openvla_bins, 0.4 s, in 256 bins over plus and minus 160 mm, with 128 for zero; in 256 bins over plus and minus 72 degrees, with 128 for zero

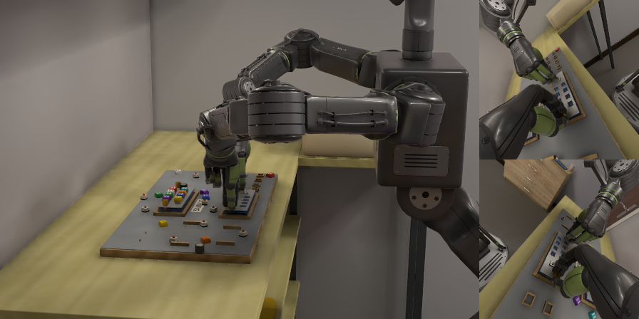R 0 56 1852, 2 96 26, -17 26 -95, 5, tips 15 37 123, 23 56 124, 6 58 124, -10 43 56, -22 42 51. L -21 91 1718, 0 97 25, -5 25 -97, 2, tips 20 -37 124, 24 -57 126, 6 -52 124, -9 -40 59, -21 -39 54. Base. Camera 581, 0 -97 -26

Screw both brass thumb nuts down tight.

129 128 128 128 172 140 0 128 125 130 128 129 129 128 128 129 128 128 128 128 128 128 128 128 128 129 171 139 0 127 128 128 128 129 127 128 128 128 127 127 127 128 127 127 128 128 128
